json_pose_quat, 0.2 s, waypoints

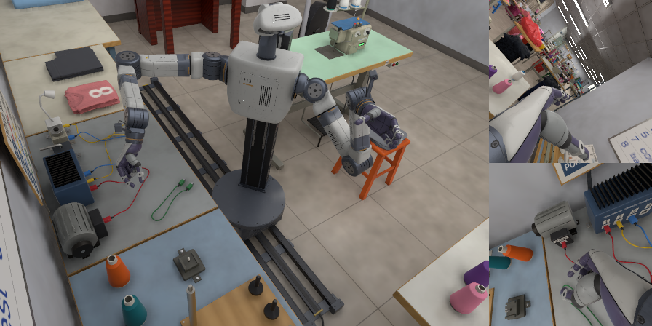R 643 -284 950, 46 67 -58, 37 -74 -56, 13, tips 15 27 124, 15 66 125, 7 43 74, -10 40 66, -21 39 60. L 448 433 1268, 96 -23 13, -24 -97 1, 96, tips 15 12 123, 21 -106 124, 4 -106 125, -13 -107 122, -28 -104 102. Base. Camera 1285 243 1851, -69 -16 -71, -30 95 8
{"right": {"position": [0.643, -0.284, 0.950], "rotation": [0.350, -0.883, -0.093, -0.298], "gripper": 0.013, "thumb": [0.015, 0.027, 0.124], "index": [0.015, 0.066, 0.125], "middle": [0.007, 0.043, 0.074], "ring": [-0.010, 0.040, 0.066], "little": [-0.021, 0.039, 0.060]}, "left": {"position": [0.448, 0.433, 1.268], "rotation": [0.092, 0.654, -0.076, 0.747], "gripper": 0.096, "thumb": [0.015, 0.012, 0.123], "index": [0.021, -0.106, 0.124], "middle": [0.004, -0.106, 0.125], "ring": [-0.013, -0.107, 0.122], "little": [-0.028, -0.104, 0.102]}, "base": [0.000, 0.000, 0.000]}

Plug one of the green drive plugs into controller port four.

{"right": {"position": [0.620, -0.272, 0.943], "rotation": [0.389, -0.832, -0.282, -0.278], "index": [0.015, 0.067, 0.125], "middle": [0.006, 0.044, 0.074], "little": [-0.021, 0.039, 0.059]}, "base": [0.000, 0.000, 0.001]}
